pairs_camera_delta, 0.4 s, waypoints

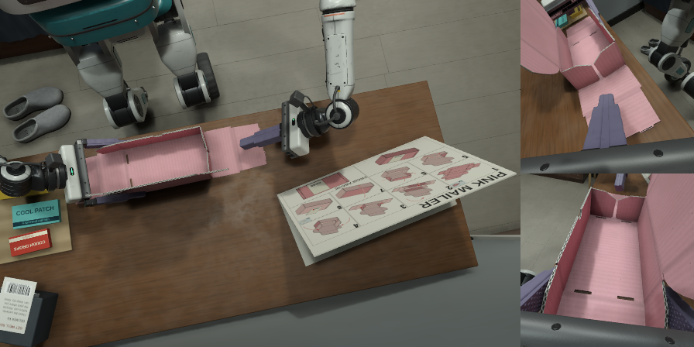R -318 -13 990, 80 -9 59, 23 96 -15, 125. L -35 -75 974, -82 22 53, 3 -91 41, 0. Camera 997, 0 -15 -99

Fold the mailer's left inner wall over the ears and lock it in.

R: position x=+0 y=+0 z=+4 rotation rx=+0.4 ry=-0.5 rz=-0.1 grip=-6 | L: position x=+68 y=-16 z=-4 rotation rx=-33.6 ry=+19.9 rz=+25.2 grip=+1
